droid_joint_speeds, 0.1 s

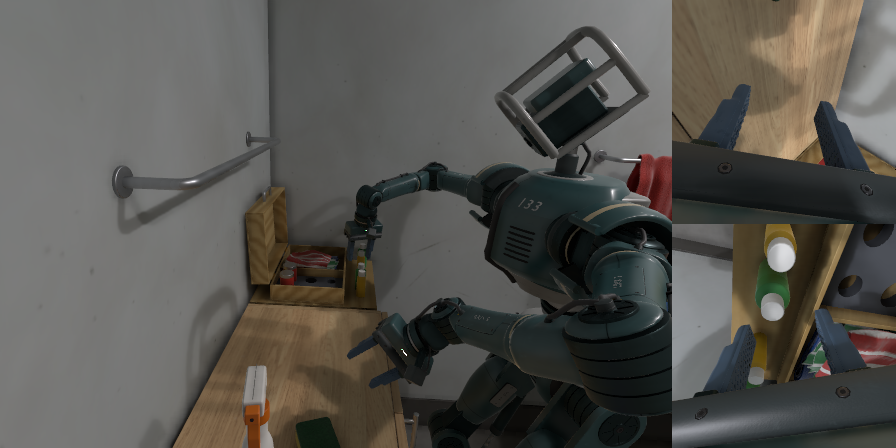R joints 86 75 -93 115 75 -87 110, 405 -385 115, 8 -19 -98, 93 37 0, 54. L joints 97 57 -126 135 18 -50 -4, 432 152 101, 66 -30 -69, 63 -29 72, 58. Torso joints 393. Base. Camera 513 781 585, -2 -95 -30, -100 1 3

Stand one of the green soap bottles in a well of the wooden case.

[-0.04, 0.04, -0.01, 0.05, -0.02, 0.02, 0.08, 0.51, 0.00, 0.00, 0.00, -0.01, 0.00, 0.01, 0.00, 0.47, 0.000, 0.000, 0.000, 0.00]
